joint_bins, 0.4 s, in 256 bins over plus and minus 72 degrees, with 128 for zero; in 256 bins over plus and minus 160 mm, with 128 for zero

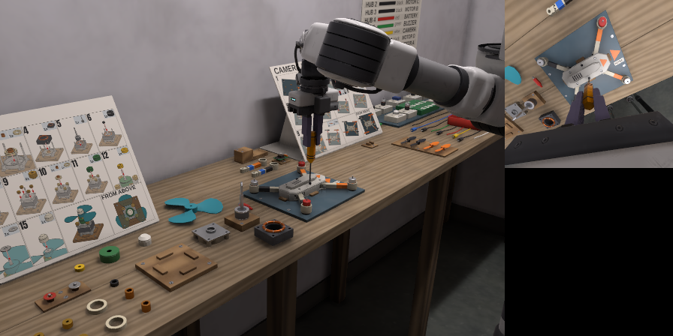R joints -72 108 86 122 73 83 -33, 638 62 146, 1 0 -100, -29 -96 0, 17. Torso joints 606. Base. Camera -33 947 504, 65 -67 -36, -71 -70 0

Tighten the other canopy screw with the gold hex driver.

128 127 127 128 128 130 39 18 128 128 128 128
